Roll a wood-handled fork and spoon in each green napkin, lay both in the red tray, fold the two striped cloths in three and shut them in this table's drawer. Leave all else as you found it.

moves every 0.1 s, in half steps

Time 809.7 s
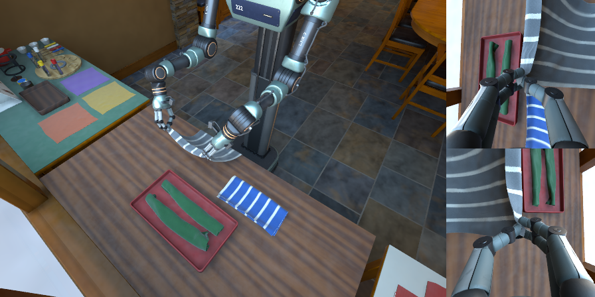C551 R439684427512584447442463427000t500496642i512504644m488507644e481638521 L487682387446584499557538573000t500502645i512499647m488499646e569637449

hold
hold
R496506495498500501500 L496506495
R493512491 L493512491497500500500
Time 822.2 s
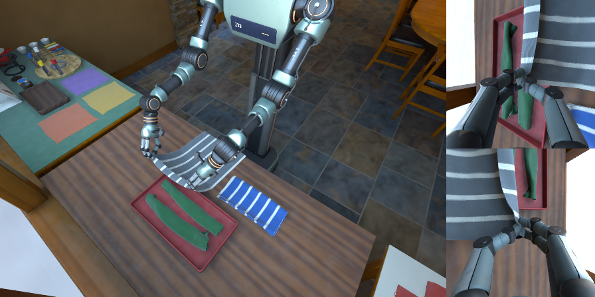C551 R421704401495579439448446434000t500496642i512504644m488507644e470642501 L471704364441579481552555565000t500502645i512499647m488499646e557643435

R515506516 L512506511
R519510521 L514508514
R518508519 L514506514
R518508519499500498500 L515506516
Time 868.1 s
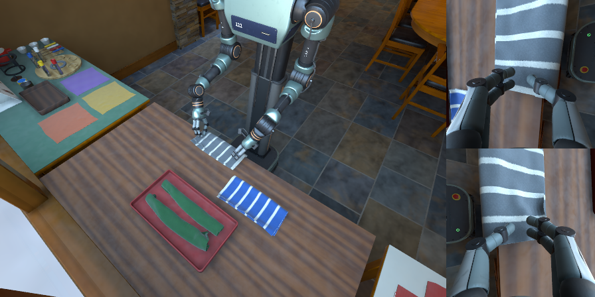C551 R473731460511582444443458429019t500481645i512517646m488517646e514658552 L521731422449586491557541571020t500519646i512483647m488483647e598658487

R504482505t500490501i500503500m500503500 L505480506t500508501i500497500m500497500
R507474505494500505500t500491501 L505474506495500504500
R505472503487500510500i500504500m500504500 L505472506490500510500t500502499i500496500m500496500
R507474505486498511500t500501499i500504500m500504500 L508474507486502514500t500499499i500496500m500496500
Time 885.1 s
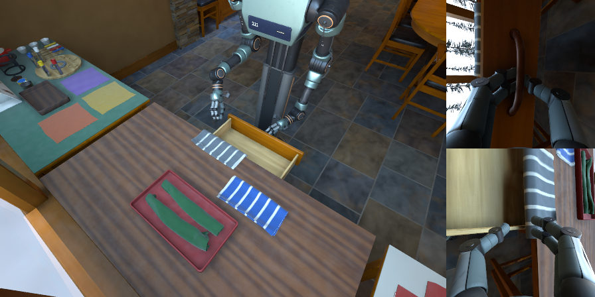C551 R496722484502573432450442436035t500473645i512525646m488525647e546663583 L571760483418537456525592532000t500509643i512489645m488495644e632661524

hold
hold
hold
L505492519
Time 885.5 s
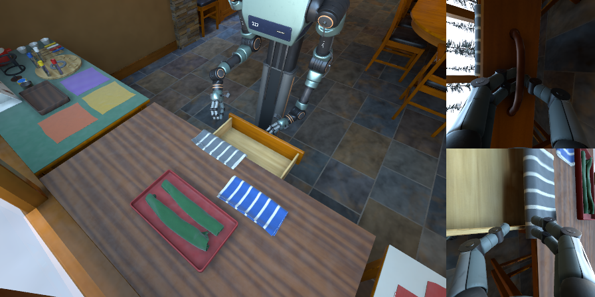C551 R496722484502573432450442436035t500473645i512525646m488525647e546663583 L572760484418537456525592532000t500509643i512489645m488495644e633661524

L510492525500502500500
L514492530i500518492m500510494
L514492530
L514492530
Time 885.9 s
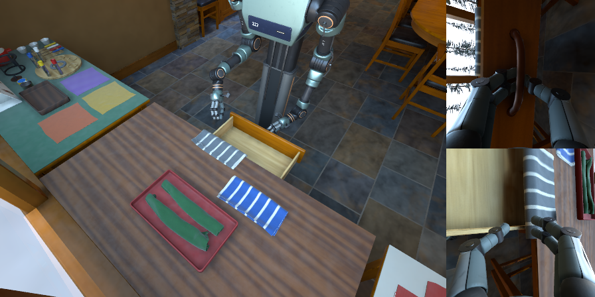C551 R496722484502573432450442436035t500473645i512525646m488525647e546663583 L575760487418538457525591532000t500509643i512489646m488496643e634660525

L512492528
L512492528
L511492527
L509492524
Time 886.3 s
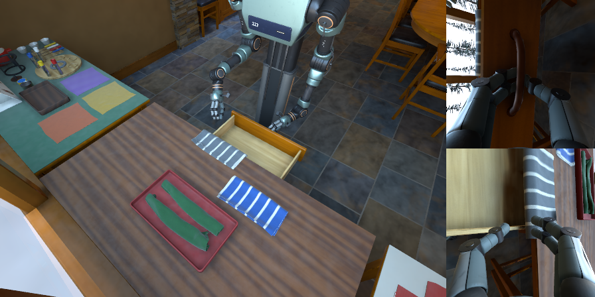C551 R496722484502573432450442436035t500473645i512525646m488525647e546663583 L577760489418538457525591532000t500509643i512489646m488496643e634660526

L504492518500502500500
hold
hold
L505492519
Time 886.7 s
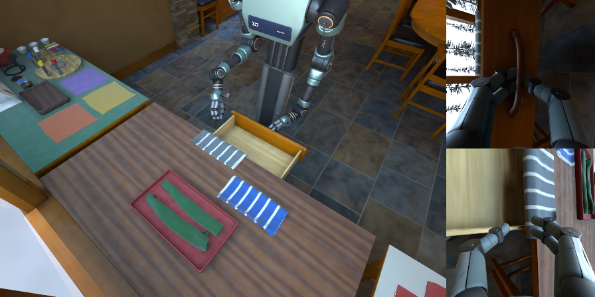C551 R496722484502573432450442436035t500473645i512525646m488525647e546663583 L577760490418538458526591532000t500509644i512490646m488496643e635660526

L510492525
L514492530499500498500
L512492531
L512492531
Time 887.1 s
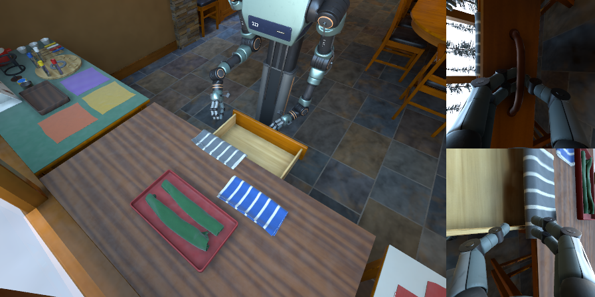C551 R496722484502573432450442436035t500473645i512525646m488525647e546663583 L579760493418538457526591532000t500509644i512490646m488496643e635659527

L511492530
L511492530498500501500
L511492530
hold
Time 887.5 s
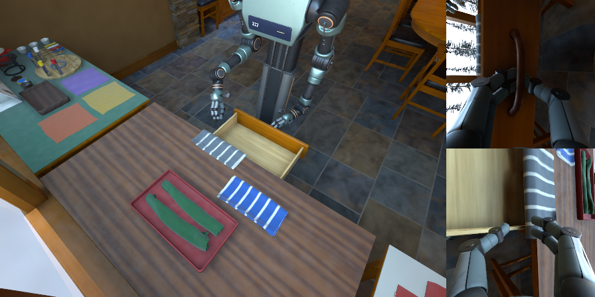C551 R496722484502573432450442436035t500473645i512525646m488525647e546663583 L582760495418538457526591531000t500509644i512490646m488496643e635659527

L502492519500500500500
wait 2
Lt500484492i500513494m500505497
Lt500488494i500510496m500502499
Lt500494497i500505498m500501499
Lt500499500i500501500m500501500
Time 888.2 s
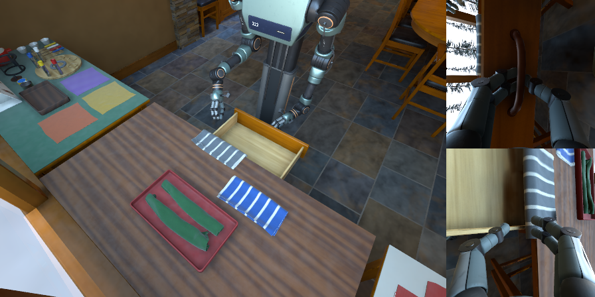C551 R496722484502573432450442436035t500473645i512525646m488525647e546663583 L582760496418538457525591531002t500511644i512489646m488495644e635659527

Lt500500499i500499500m500499500
Lt500500499i500498500
Lm500500499
hold
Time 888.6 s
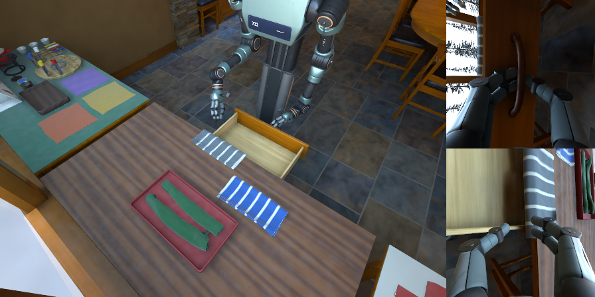C551 R496722485502573432450442436035t500473645i512525646m488525647e546663583 L581759497418538457526592531008t500514645i512487646m488492645e636658528

Lt500500499i500497500m500498499
Lt500500498m500498498
Lm500499498
hold
Lt500505500i500496500m500493500
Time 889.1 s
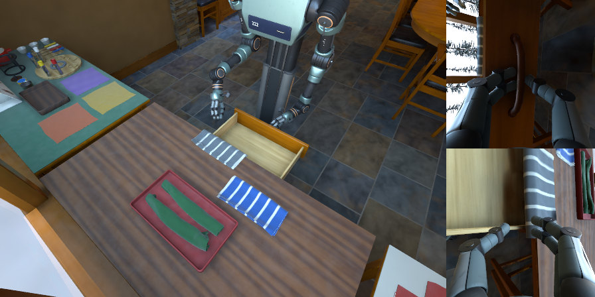C551 R496722485502573432450442436035t500473645i512525646m488525647e546663583 L581759497418538457526591531012t500515643i512485646m488489644e636658528

Lt500507501i500495500m500490501
Lt500507501m500489502
Lt500503502m500495503
Lt500504501i500495500m500495502
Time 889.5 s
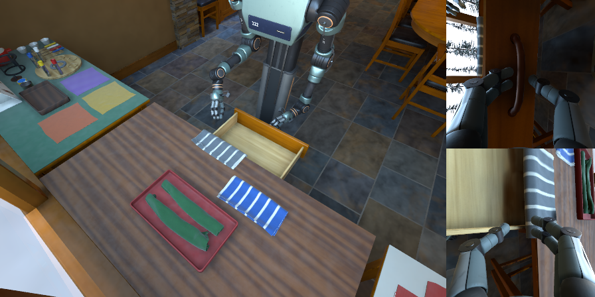C551 R496722485502573432450442436035t500473645i512525646m488525647e546663583 L582759498418538457526591531026t500522645i512480646m488479645e636658529

Lt500503501
L504498502t500503500m500497500
L509496505503500498500
L519492511t500502500i500498500m500498500
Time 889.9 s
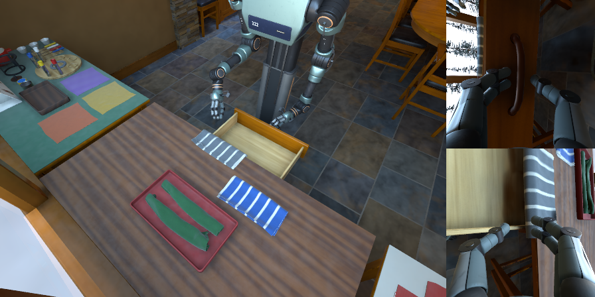C551 R496722485502573432450442436035t500473645i512525646m488525647e546663583 L582759498418538457526591532032t500525645i512476646m488476646e637657529

L527488514503500498500
L529486518505500496500t500502500
L524484514506500498500
L513478510508500497500i500499500m500499500
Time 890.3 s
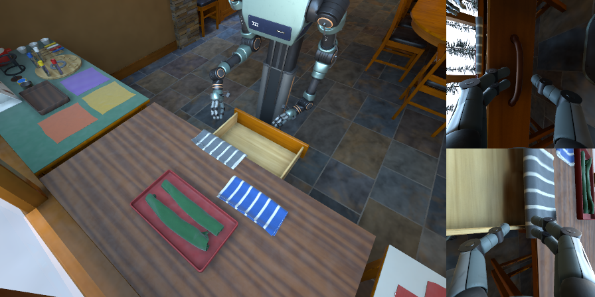C551 R496722485502573432450442436035t500473645i512525646m488525647e546663583 L588756501419542459528589535036t500527645i512475646m488475646e641653533

L505470503509500493500
L499458498513500490500t500501500i500498500m500498500
L493446495514500489500
L488434492514500489500t500502500m500498500
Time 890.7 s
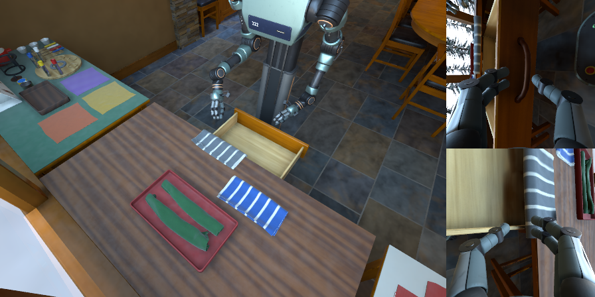C551 R496722485502573432450442436035t500473645i512525646m488525647e546663583 L588749501422550463534584543038t500528645i512473646m488473646e648643542

L484428487513500490500t500501500
L486440486509500493500
L491468489
hold
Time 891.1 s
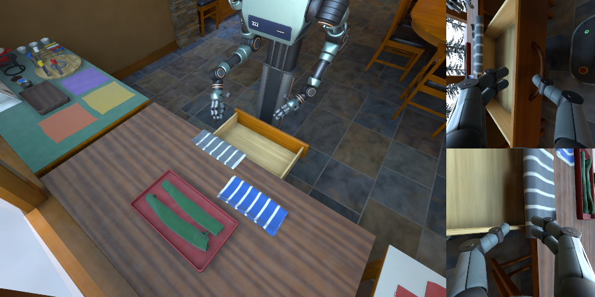C551 R496722485502573432450442436035t500473645i512525646m488525647e546663583 L586738499425557467539579548040t500529645i512472646m488472646e653634548

hold
hold
R499500498498500501500i500501500m500501500 L484474482503500498500t500501500i500499500m500499500
R499500498497500500500t500499500i500502500m500502500 L467452465508500494500t500502500i500498500
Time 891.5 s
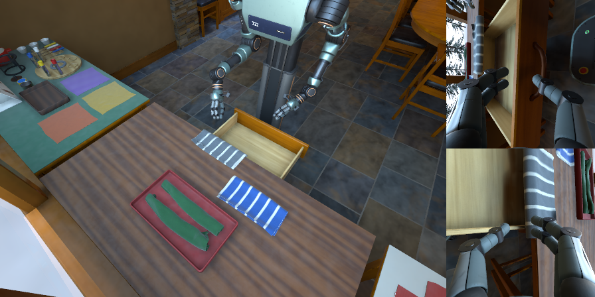C551 R496722484502573431450441436035t500473645i512525646m488525647e546663583 L585736498425558467539578549040t500529645i512472646m488472646e653633548

R497502500497498500500 L460446455508498494500
R496502498496498501500 L460454455508498494500m500499500
R495502497496498501500t500498500i500502500m500501500 L457464452508500494500t500501500i500498500m500498500
R498502497496500501500i500501500m500501500 L453472448508500494500t500501500
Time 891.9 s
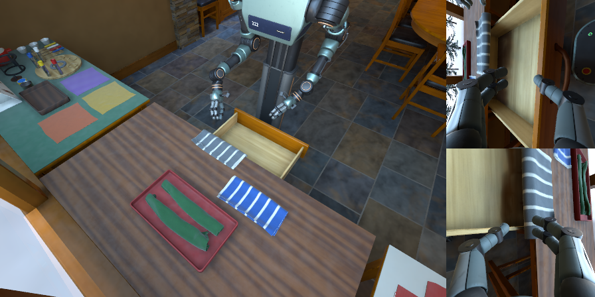C551 R496722484503571429451439438038t500472645i512527647m488527647e544664584 L578727490428562470542574553043t500531645i512471646m488471646e652633549

R496502495496500501500t500497500i500503500m500502500 L450484443506498495500t500502500i500498500m500498500
R495504494494500502500i500502500m500502500 L441492435
R493508491492498503500t500497500i500503500m500504500 L433498428502500499500t500502500i500498500m500498500
R491512489491498505500m500503500 L427500420
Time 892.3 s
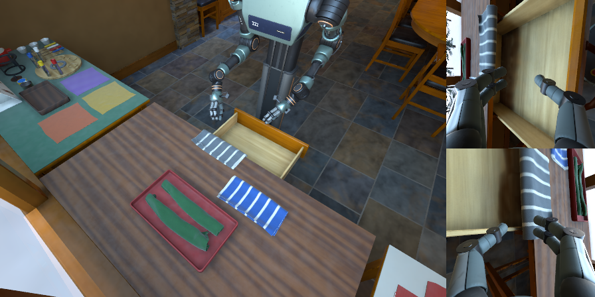C551 R495723483502568426452436440043t500469645i512530647m488529647e543664585 L564724475430565471544571555047t500532645i512469646m488469646e645642545

R490512487491498505500t500497500i500503500m500504500 L425500419t500502500i500498500m500498500
R489512486492498506500 L429500424
R488512484492500506500t500498500i500503500 L434500427
R488512484 L438502429498500501500m500499500
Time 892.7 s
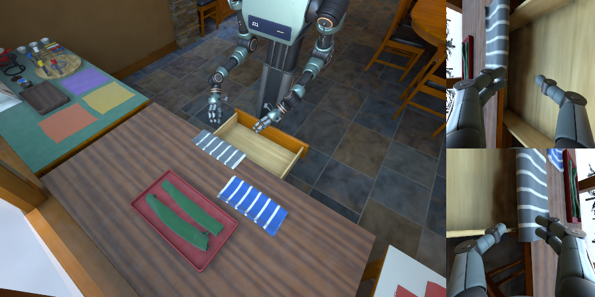C551 R493725480501564423455431443049t500467645i512532647m488533647e540665584 L551725461430565472544571555050t500534645i512467646m488467646e635656534

R486512483497500502500t500498500i500502500m500502500 L445506434497500502500t500501500i500499500m500498500
R484512482495500504500 L447512437
R482510481495500504500 L449516439497500502500t500502500i500498500
R482512481497500502500i500501500 L452518443
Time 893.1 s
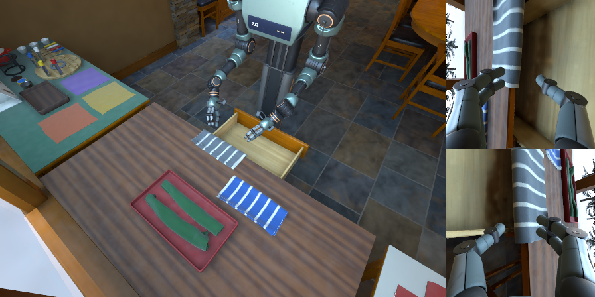C551 R489729476499561421457428445052t500465645i512534647m488534647e537666581 L538727445429564470543573554052t500535645i512466646m488466646e626664522

R484512480497500502500t500499500i500502500m500501500 L459518451497500502500m500499500
R486512483495500504500 L469518461497500502500
R489512486t500498500i500502500m500502500 L478518472497500502500t500502500i500498500m500498500
R491514489497500502500 L485516481
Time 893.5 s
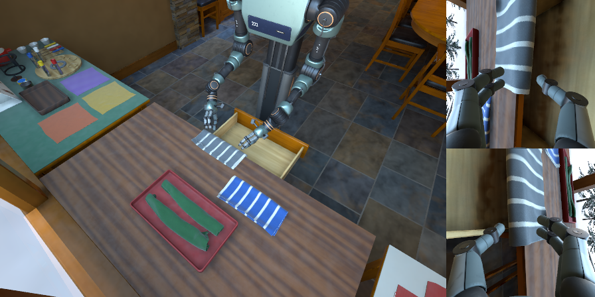C551 R486731472498559419458426447054t500464645i512535646m488535647e533668577 L531731437428562469541574553054t500536645i512465646m488465646e620667513

R491516489497500502500t500498500i500502500m500502500 L489516486497500502500t500502500i500498500m500498500
R491518492497500502500 L491516489
R492516493t500498500i500502500m500502500 L494518492497498502500t500502500i500498500m500498500
R495518494498500501500 L496518495
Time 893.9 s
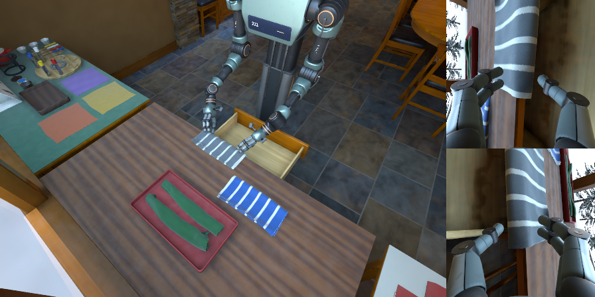C551 R484735470497557418459424449058t500462645i512537646m488537646e530668575 L529735434427560468540576551058t500538645i512463646m488463646e617668509

R496514495498500501500 L499516498498500501500
R499508498
hold
hold
